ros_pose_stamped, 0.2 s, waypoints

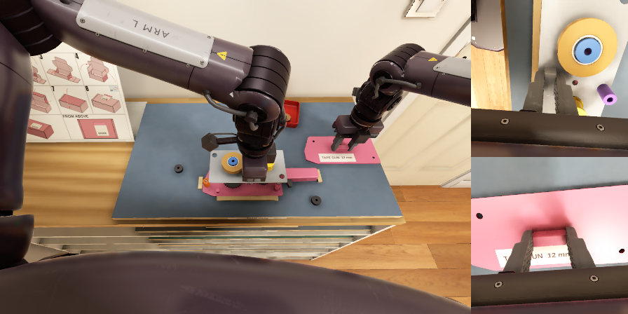R 542 -287 38, 0 0 -100, 11 -99 0, 39. L 373 -6 119, 0 0 -100, 99 10 0, 12. Base. Camera 126 5 585, 53 6 -85, 10 -99 0
right_pose: {position: {x: 0.5418, y: -0.2867, z: 0.0382}, orientation: {x: -0.998, y: -0.056, z: 0.000, w: 0.002}}
right_gripper: {position: 0.0391}
left_pose: {position: {x: 0.3731, y: -0.0060, z: 0.1190}, orientation: {x: 0.669, y: 0.743, z: -0.001, w: 0.001}}
left_gripper: {position: 0.0121}
base: {forward: 0.0000, left: 0.0000, turn_left: 0.000}

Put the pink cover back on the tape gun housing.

right_pose: {position: {x: 0.5418, y: -0.2867, z: 0.0385}, orientation: {x: -0.998, y: -0.060, z: -0.002, w: 0.001}}
right_gripper: {position: 0.0295}
left_pose: {position: {x: 0.3729, y: -0.0051, z: 0.1075}, orientation: {x: 0.666, y: 0.746, z: 0.000, w: 0.003}}
left_gripper: {position: 0.0004}
base: {forward: 0.0001, left: 0.0001, turn_left: 0.000}
